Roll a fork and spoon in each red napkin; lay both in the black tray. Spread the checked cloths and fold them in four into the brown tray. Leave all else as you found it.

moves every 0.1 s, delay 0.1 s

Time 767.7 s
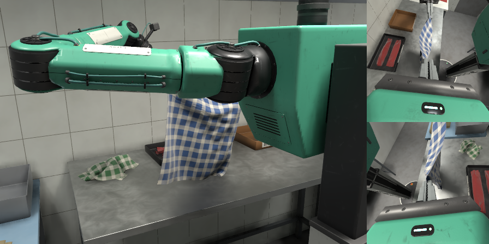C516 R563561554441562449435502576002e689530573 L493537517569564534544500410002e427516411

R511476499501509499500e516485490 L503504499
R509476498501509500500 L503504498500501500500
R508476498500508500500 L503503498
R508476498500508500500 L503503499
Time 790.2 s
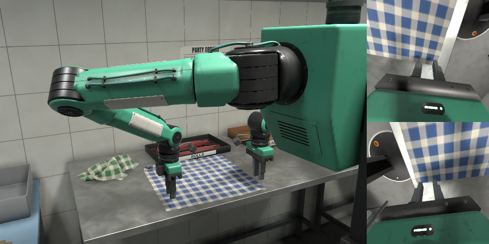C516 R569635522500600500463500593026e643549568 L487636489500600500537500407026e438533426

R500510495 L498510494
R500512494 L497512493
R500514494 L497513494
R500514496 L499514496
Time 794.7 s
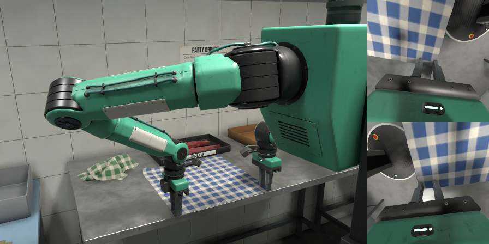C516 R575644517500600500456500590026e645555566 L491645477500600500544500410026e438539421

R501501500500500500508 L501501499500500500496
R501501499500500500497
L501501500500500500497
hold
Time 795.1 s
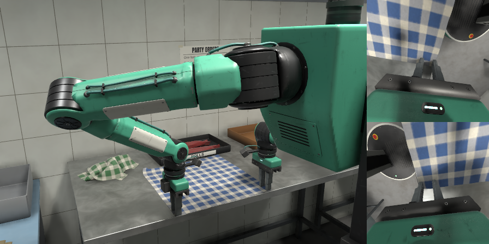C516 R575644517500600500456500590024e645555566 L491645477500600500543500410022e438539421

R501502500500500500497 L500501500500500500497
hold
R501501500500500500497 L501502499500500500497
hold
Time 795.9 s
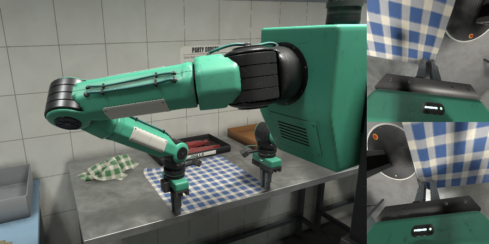C516 R575644517500600500456500590012e645555566 L491645477500600500544500410011e438539421

R500502500500500500497 L500501500500500500497
hold
hold
L501501499
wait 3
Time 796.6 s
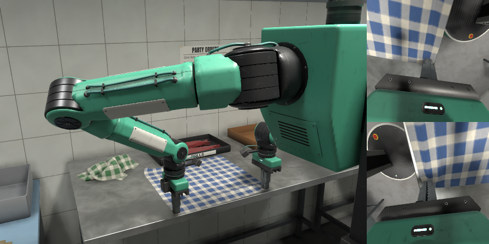C516 R575644517500600500456500590002e645555566 L491645477500600500543500410000e438539421

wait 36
R501502500501500500497
hold
hold
R501502499500500500506
hold
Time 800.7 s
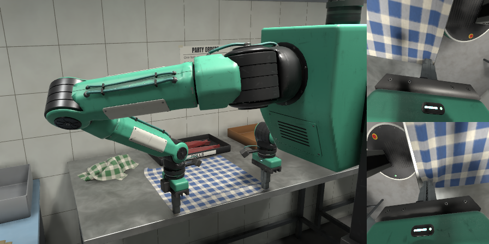C516 R575644517500600500456499590001e645555566 L491645477500600500543500410000e438539421

R501502500500500500506
hold
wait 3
L500498501
L500495502
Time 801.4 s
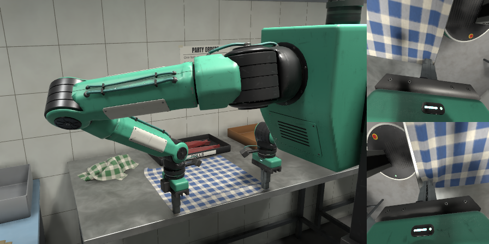C516 R575644517500600500456500590002e645555566 L491645477500600500543500410000e438539421

L500496501
hold
hold
hold
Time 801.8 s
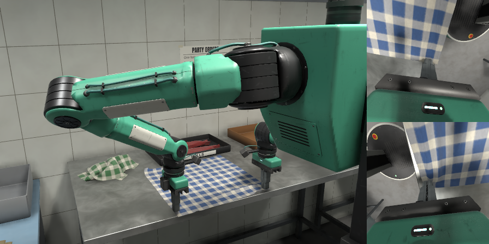C516 R575644517500600500456500590002e645555566 L491643478500600500544500410000e437538421

hold
hold
L501500500
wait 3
L500501501500500501527
L499502503
L500501502500500500500
hold
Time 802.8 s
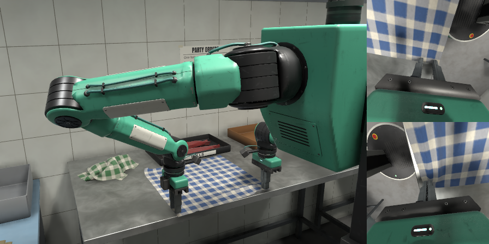C516 R575644517500600500456500590002e645555566 L491643479500600500543500410027e438538421

hold
hold
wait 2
L501504499e500499503
L501507499e501501505
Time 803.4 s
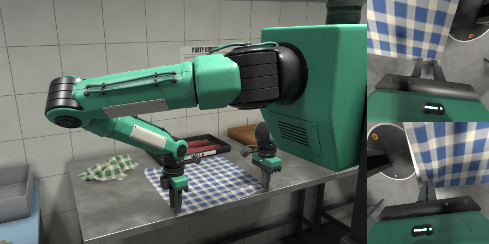C516 R575644517500600500456500590002e645555566 L491643479500600500543500410027e438538421

L500505500
hold
hold
hold
L501502499500500500497
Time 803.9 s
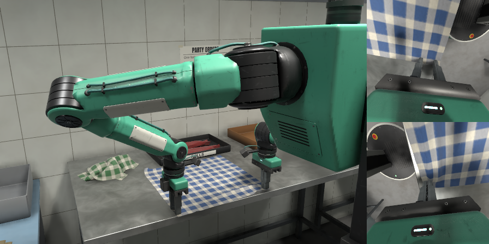C516 R575644517500600500456500590002e645555566 L491645479500600500543500410027e438538422

L501502499500500500508
L501501499500500500497
hold
L501502500500500500497
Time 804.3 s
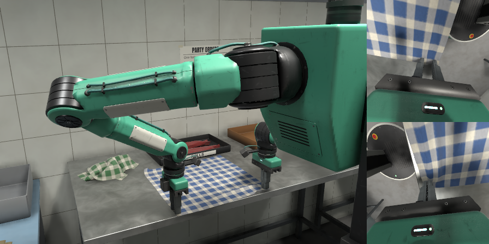C516 R575644517500600500456500590002e645555566 L491645479500600500543500410021e438538422

hold
L500501499500500500497
hold
L501502499500500500497
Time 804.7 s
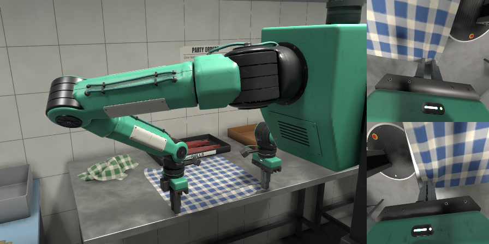C516 R575644517500600500456500590002e645555566 L491645479500600500543500410016e438538422

hold
L501501499500500500497
hold
L500502500500500500497
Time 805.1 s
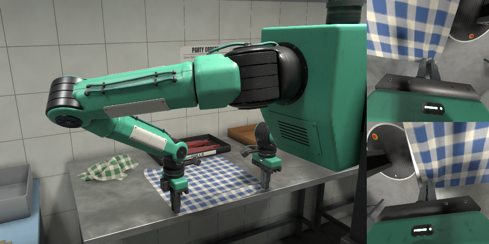C516 R575644517500600500456500590002e645555566 L491645479500600500543500410010e438538422

hold
L501501499500500500497
hold
hold
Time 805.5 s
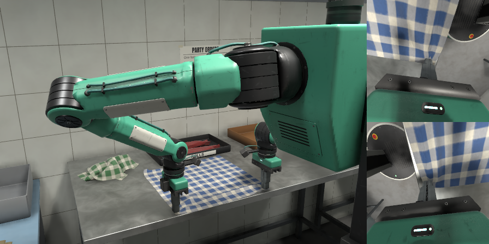C516 R575644517500600500456500590002e645555566 L491645479500600500543500410000e438538422

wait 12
L500498500
L500495501
L500493502
L500492502
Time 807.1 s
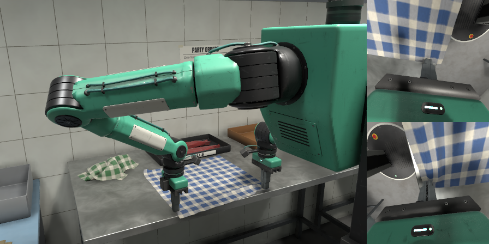C516 R575644517500600500456500590002e645555566 L491644479500600500543500410000e438538422

hold
L501499500
hold
hold
L502499498503500502534
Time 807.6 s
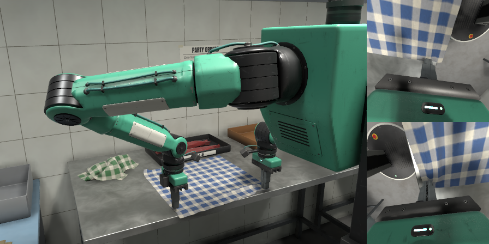C516 R575644517500600500456500590002e645555566 L491641479500600500543500410000e437536422

L503498496507500504500
L504497494510500505500
L505495494512500506500
L506494493514500507500
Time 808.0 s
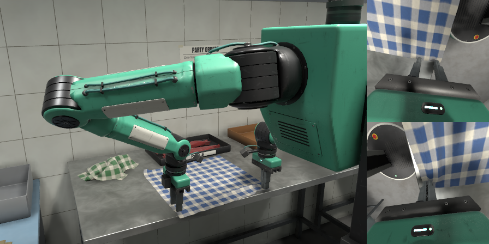C516 R575644517500600500456500590002e645555566 L491640478496600509543510410034e437537418

L506494493514500507500
L506496492514500507500e501508483
L506498492514500507500
L507500492514500507500
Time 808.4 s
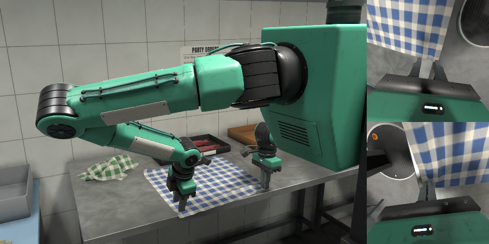C516 R575644517500600500456500590002e645555566 L493638475486595529541532414034e437541409

L507502492514500507500e504519482
L506502492514500507500e506522479
L506502491514499506500
L505501492512499505500
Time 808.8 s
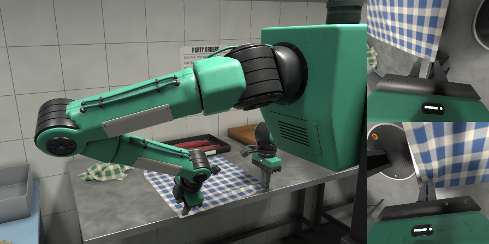C516 R575644517500600500456500590002e645555566 L496638471477585547536553423034e439549402

L504501495508500504500
L503501497504501503500
L502501499502500501500
hold
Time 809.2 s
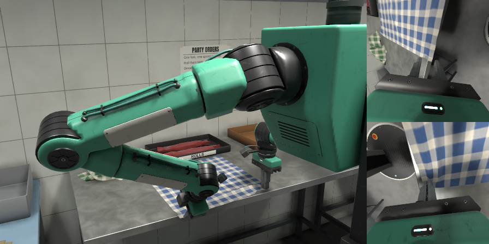C516 R575644517500600500456500590002e645555566 L498638469472577557533564431034e441553398

L500501500500500500500
hold
hold
L500502501
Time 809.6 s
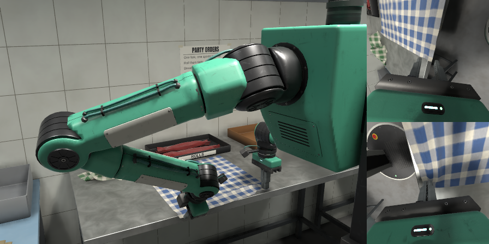C516 R575644517500600500456500590002e645555566 L498639469472576558533564431034e441553398

L500504502
L499506504
L498508505
L498509506
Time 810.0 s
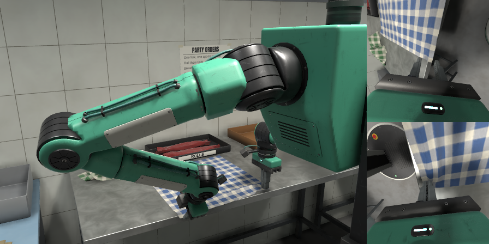C516 R575644517500600500456500590002e645555566 L497640470472576558533564431034e441554399

L498509505
L498507504
L499505503
hold
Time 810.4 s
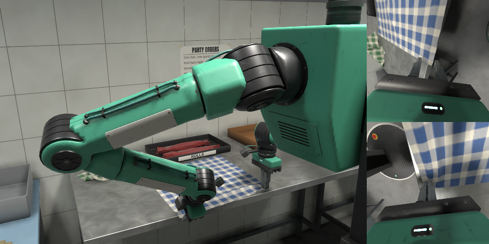C516 R575644517500600500456500590002e645555566 L496643472472577558533564431034e441555401

hold
hold
L500501500500500500497
hold
hold
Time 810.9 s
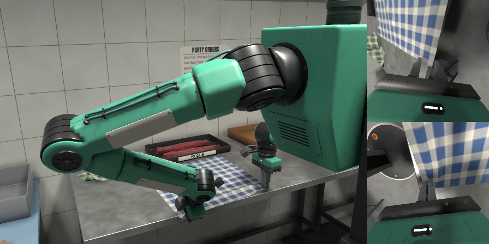C516 R575644517500600500456500590002e645555566 L496644473472577558533564431031e441556402

L501500499500500500497
hold
L501501499500500500497
hold
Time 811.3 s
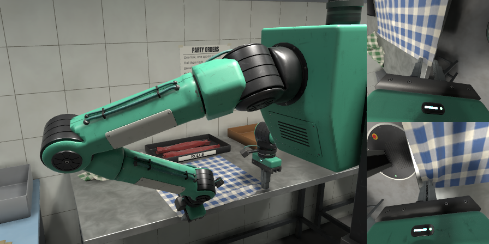C516 R575644517500600500456500590002e645555566 L496644473472577558533564431025e441556402

L501501500500500500497
hold
L500500500500500500497
hold
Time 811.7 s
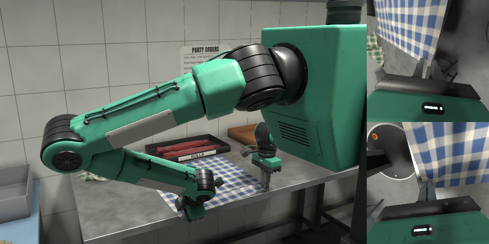C516 R575644517500600500456500590002e645555566 L496644473472577558533564431019e441556402

L501500499500500500497
L501501499
L501501499500500500497
hold
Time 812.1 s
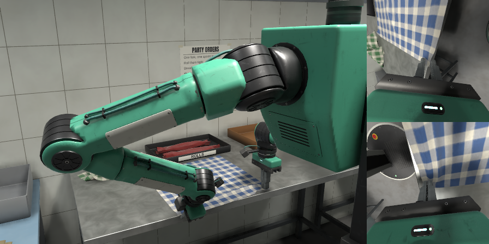C516 R575644517500600500456500590002e645555566 L496644473472577558534564431013e441556401

L501500500500500501497
hold
L501501500500500500497
hold
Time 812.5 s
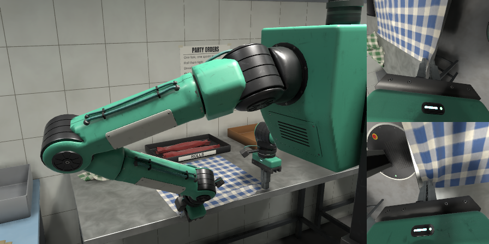C516 R575644517500600500456500590002e645555566 L496644473472577558533564431004e441556402

L500501499500500500497
hold
hold
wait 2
L501500500501500500506
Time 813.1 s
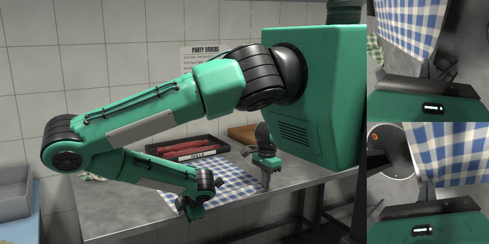C516 R575644517500600500456500590002e645555566 L496644473472577558533564431002e441556402

hold
L501501499500500500500
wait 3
L500500500
hold
hold
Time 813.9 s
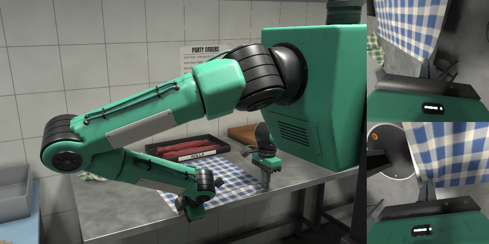C516 R575644517500600500456500590002e645555566 L496644473472577558533564431002e441556401

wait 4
R501496499 L501495499498500499500
R501490500e498491502 L501488499496500498500
R500483500 L500480500494500497500
R500478500 L499475501493500497500e494478498
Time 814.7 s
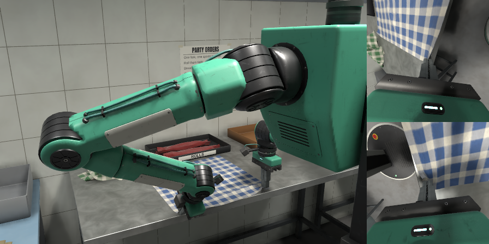C516 R575642517500600501456499590002e645553567 L496641473473579556534562429002e441553401

R500476501 L499473501492500496500e494476498
R501475501 L499473501491501496500e495476498
R500475501 L499473502491501496500
R500476501 L499474503491500496500
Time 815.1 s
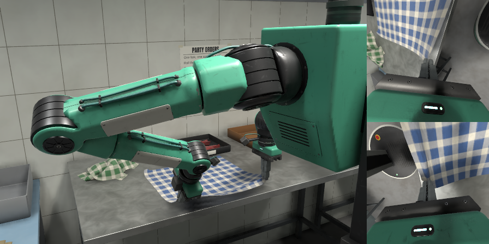C516 R574632518499600500456499590002e646547568 L495630474478586546537551422002e438544399

R499477503 L498475505491500496500
R498478505 L497477507491500496500
R497480507499500499500 L495478510491500496500
R496480510 L494479512491500496500
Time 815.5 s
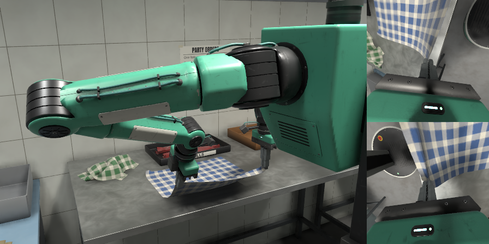C516 R574621519499600500456500590002e647541570 L494618476484593534540538416002e437536400

R494482512498500499500 L493482514490500495500
R493483514498500499500 L492482516490500495500
R493485515498500499500 L492483517490500496500
R493486516498500499500e501487501 L492484517490500496500e499485520
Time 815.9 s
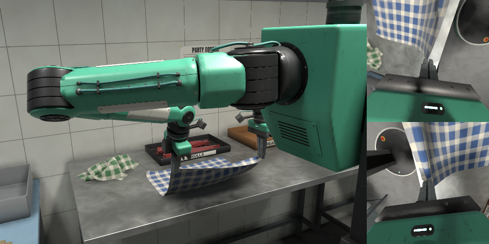C516 R571613524501600498456503590002e648535570 L490609483490597520542523412002e436529405

R492488517497500499500e501488501 L491487519490500495500e499486524
R491491518497500498500 L491490520490500495500
R491494518496500498500 L490493521490500495500
R490496519496500498500 L489495522490500495500
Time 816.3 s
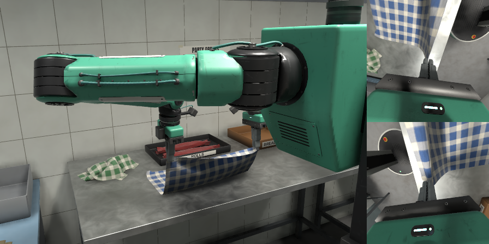C516 R567607532503600493457507590002e648530571 L487603491497600505543506410002e436524415

R490497520496500498500 L489496522490500495500
R490497520496500498500 L489497522490500496500
R493498516497500498500 L491498518492500497500
R495499511498500499500 L494498513494500498500
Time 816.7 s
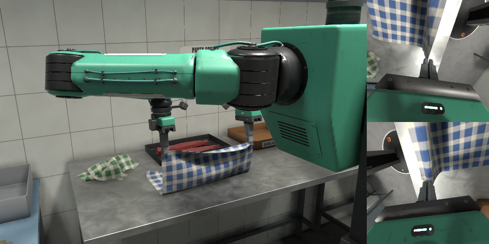C516 R563605540506599488457514589002e647530571 L482601500504600492543491410002e438523427

L498499506497500499500
R500500500 L500500501
R501500499500500500500
hold
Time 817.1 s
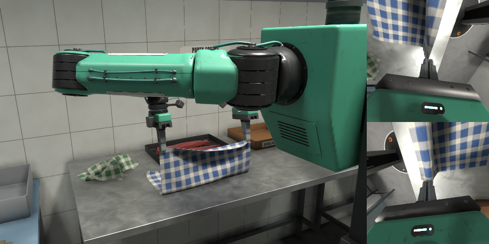C516 R562605544507599485457517589002e646530571 L480600505507598484543483411002e439523432

hold
hold
hold
hold
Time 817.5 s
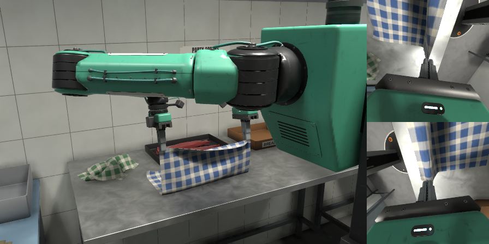C516 R562605544507599485457517589002e646530571 L480600505507599484543483411002e439523432

hold
hold
hold
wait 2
R499502504499500500500 L498502504
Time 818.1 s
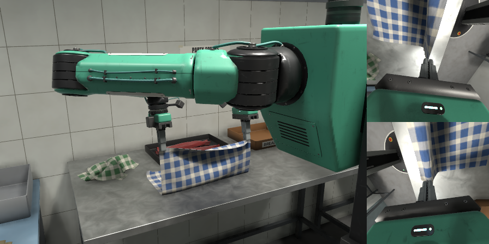C516 R562605544507599485457517589002e646530571 L480600505507599484543483411002e439523432

R496503510498500499500 L494503510499499499500
R493504517497500498500e492499500 L491505518
R491505522497499498500 L488506522498499499500
R491506524497499499500 L487507524e506502522
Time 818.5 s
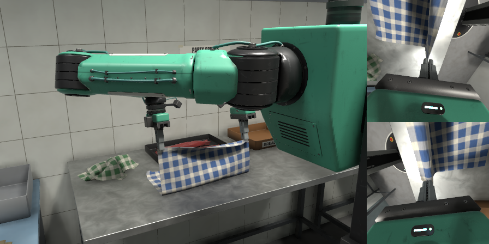C516 R560606548509598482457520588002e644531571 L478601510508598483543482412002e439524435

R492506524496499499500 L487507525499499500500e507501523
R492506524496499498500 L488508524499499500500e507502523
R491507523496499498500 L488510523498500499500
R490510522496500498500 L488511523498500499500
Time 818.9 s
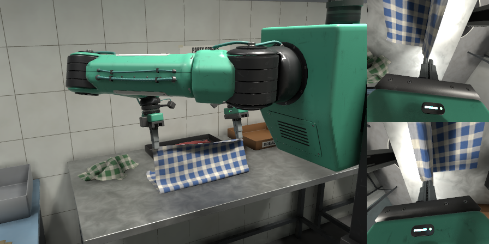C516 R556608559512596476457527586002e639533570 L472604521510598481544479413002e442525445

R491512521496500497500 L489513522
R491513520496500497500 L490515521498500500500
R491514519495500497500 L490516521498500499500
R492516518495500497500 L491518520498500499500
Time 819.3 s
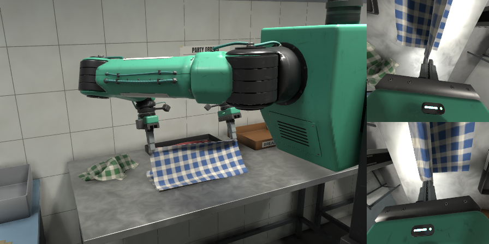C516 R552612569515594469458534584002e631537569 L467610531511597478544475414002e447529454

R492518518495500497500 L491520519498500500500
R493519516495500497500 L492521517498500500500
R493520515496500498500 L493522516
R494522513496500498500e470513487 L494524514499500500500e518515522
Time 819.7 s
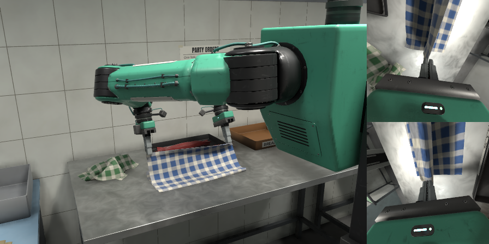C516 R548620577520590461459544580002e620544566 L463618539513596474543471415002e453536465

R495523512497500498500 L494526512499500500500e519515522
R495524511498500499500 L495526511499500500500
R496524509 L496527510
R497520507500499499500 L497521508500500500500
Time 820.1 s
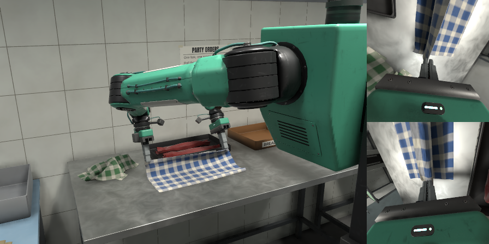C516 R546630583522587456461549578002e608551560 L461629545514595473543469415002e461543473

R498515505 L498515505
R499508501500500500500 L499508502
R501502500
hold
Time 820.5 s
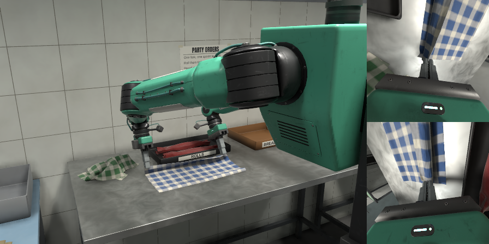C516 R545636585523587456461550577002e599555554 L459636548514595472543469415002e467548478

hold
hold
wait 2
L500500498
hold
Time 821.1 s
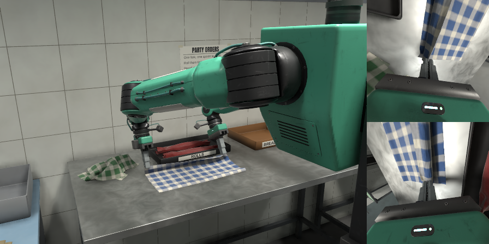C516 R545636585522587455461550577002e599555554 L459636548514595473543469415002e467548478

hold
L501500499
hold
R502498498 L501497498
R502493497 L502491496
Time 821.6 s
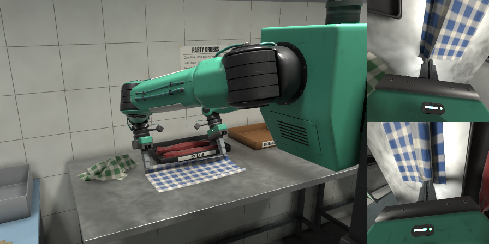C516 R545636585522587455461550577002e599555554 L459636548514595473543469415002e466548477

R503486495501500500500 L503484493
R504480493502500500500 L504478490
R505476492502500501500 L506475489e485481488
R505475492e520482513 L506473489
